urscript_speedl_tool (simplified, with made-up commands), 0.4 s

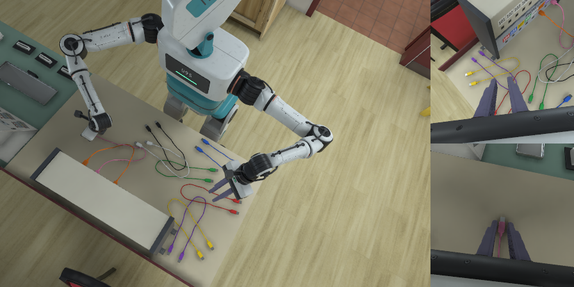R -421 1283 556, -45 86 22, 44 0 90, 24. L 142 1069 224, -46 87 -21, -41 1 91, 24. Base. Camera 2099, 13 92 37, 99 -13 0

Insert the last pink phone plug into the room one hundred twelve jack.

right: speedl(in_tool([-0.027, 0.001, 0.034, 0.00, 0.00, 0.00]), a=5)
right: rq_move(208)
left: speedl(in_tool([0.000, 0.000, 0.000, 0.00, 0.00, 0.00]), a=5)
left: rq_move(207)
set_base([0.000, 0.000, 0.000])
